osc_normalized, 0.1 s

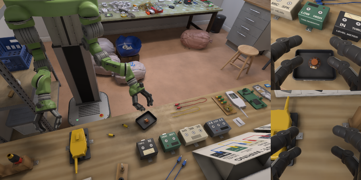R 613 -97 129, 79 4 -61, 5 -100 0, 50, tips 18 -33 147, 18 33 147, -18 33 147, -18 -33 146. L 598 438 145, 74 34 -57, 42 -91 0, 40, tips 18 28 147, 18 -28 147, -18 -28 147, -18 28 147. Base. Camera 1085 229 846, -66 19 -73, 24 97 3

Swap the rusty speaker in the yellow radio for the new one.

done
